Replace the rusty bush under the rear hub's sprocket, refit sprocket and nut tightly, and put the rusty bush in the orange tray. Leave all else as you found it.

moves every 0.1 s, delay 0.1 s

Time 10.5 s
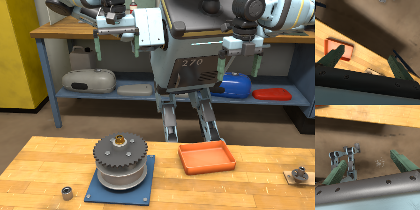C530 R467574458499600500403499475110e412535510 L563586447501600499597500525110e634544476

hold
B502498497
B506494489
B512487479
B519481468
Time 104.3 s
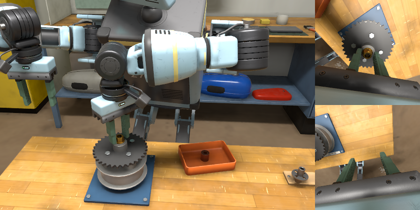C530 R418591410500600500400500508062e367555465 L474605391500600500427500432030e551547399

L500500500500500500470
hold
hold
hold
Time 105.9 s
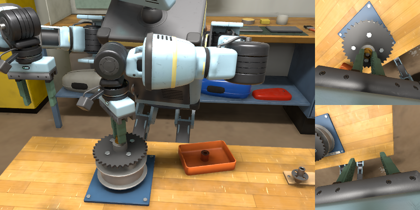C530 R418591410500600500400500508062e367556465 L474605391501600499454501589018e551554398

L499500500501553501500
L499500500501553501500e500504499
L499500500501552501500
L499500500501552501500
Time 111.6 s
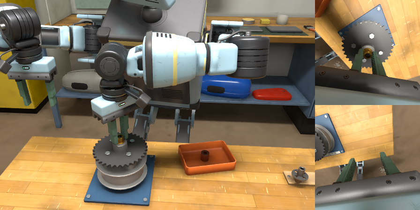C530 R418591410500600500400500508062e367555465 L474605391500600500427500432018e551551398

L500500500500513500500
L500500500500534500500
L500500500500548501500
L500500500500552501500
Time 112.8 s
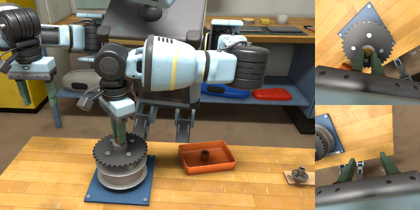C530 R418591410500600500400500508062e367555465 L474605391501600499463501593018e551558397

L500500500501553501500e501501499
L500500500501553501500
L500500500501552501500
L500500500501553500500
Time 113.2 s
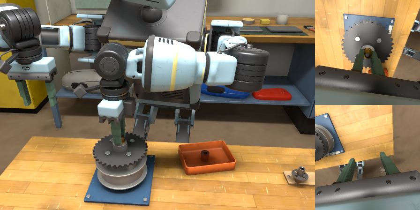C530 R418591410500600500400500508062e367555465 L474605391500600499532501595018e551558397

L500500500501552500500
L500500500501553500500
L500500500501553500500
L500500500501553500500
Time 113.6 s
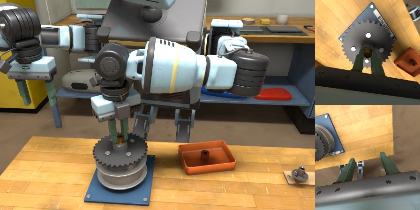C530 R418591410500600500400500508062e367555465 L474605391500600499591500542018e551561397

L500500500501552500500e498501500
L500500500501552500500
L500500500501552500500
L500500500501552500500
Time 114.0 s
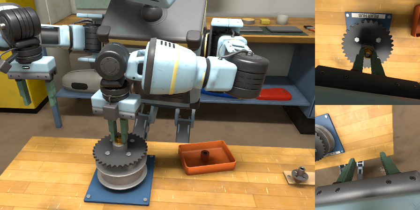C530 R418591410500600500400500508062e367555465 L474605391500600499593500464018e551562397

L500500500501553500500
L500500500500553500500
L500500500500541500500
L500500500500519500500
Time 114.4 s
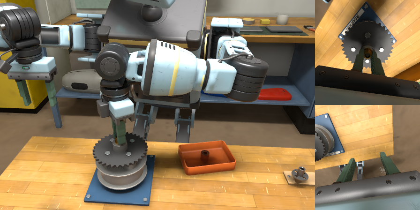C530 R418591410500600500400500508062e367555465 L474605391500600500538500408018e550564396

hold
hold
L500500500500500500512
hold
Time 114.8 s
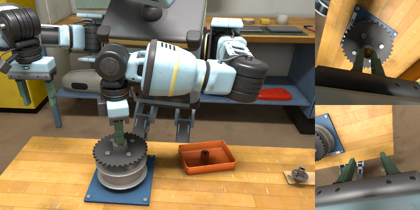C530 R418591410500600500400500508062e367555465 L474606391500600500522500403018e550564396

hold
hold
L500500500500496500500
L500500500500478500500e500496500
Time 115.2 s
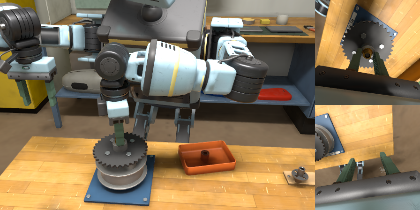C530 R418591410500600500400500508062e367555465 L474605391500600500522500403030e550564396

L500500500501458499500
L500500500501449499500
L500499500500447500500
L500500500500447500500
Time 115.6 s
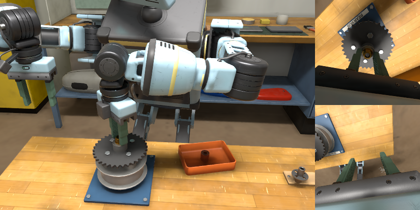C530 R418591410500600500400500508062e367555465 L474605391500600500568500427030e550563396

L500500500500447500500
L500500500500447499500
L500500500500448499500
L500500500500448500500e502493501
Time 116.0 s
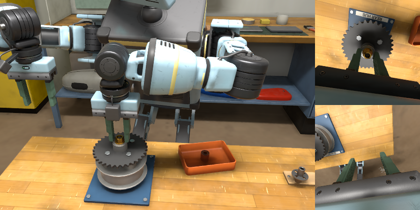C530 R418591410500600500400500508062e367555465 L474605391500600500600500500030e550562397

L500500500500447500500
L500501500500447500500
L500503500500448500500
L500499499500448500500
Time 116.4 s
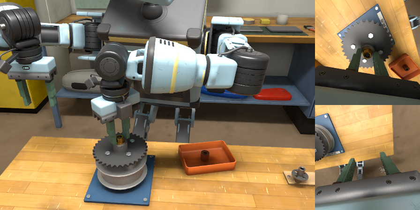C530 R418591410500600500400500508062e367554465 L474606391500600500562500579030e551560397

L500499500500448499500
L500499500500447499500
L500500500500447500500
L500500500500447500500e501493500
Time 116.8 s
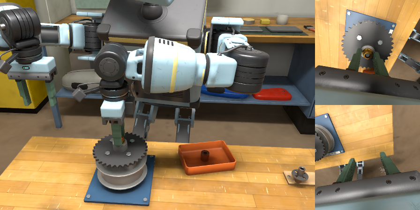C530 R418591410500600500400500508062e367554465 L474605391501600500497500600030e550559397

L500500500500447500500
L500499500500448500500
L500499500500447499500
L500500501500447499500
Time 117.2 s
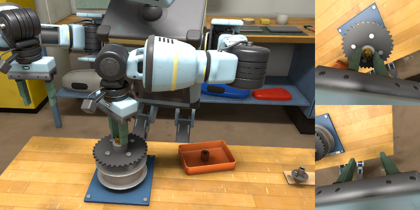C530 R418591410500600500400500508062e367554465 L474605391500600500426500567030e551556397

L500501501500448500500
L500500500500448500500e500493501
L500500499500447500500
L500500500500447500500
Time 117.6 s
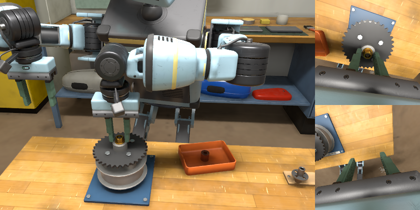C530 R418591410500600500400500508062e367554465 L474606391500600500400500493030e551554398

L500501500501451499500
L500499500500470499500
L500500500500489500500
hold
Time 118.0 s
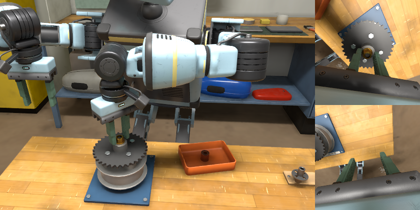C530 R418591410500600500400500508062e367554465 L474605391501600500426500433030e551552398

L500500500500500500470
hold
hold
hold
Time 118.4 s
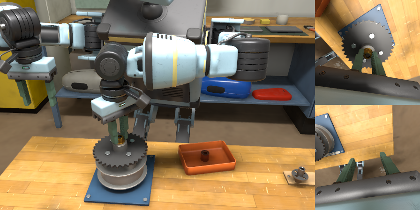C530 R418591410500600500400500508062e367554465 L474605391500600500427500432019e551552398

L500500500500504500500
L500500500500523500500
L500500500500542500500
L500500500500550501500e501502500
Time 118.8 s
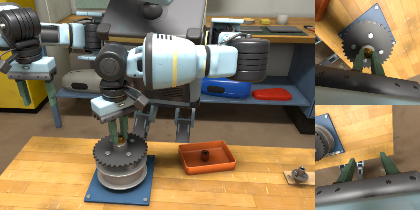C530 R418591410500600500400500508062e367554465 L474605391500600500417500444018e551553398

L500500500500553501500
L500500500500554501500
L500500500500553501500
R500500500 L500500500500496500500
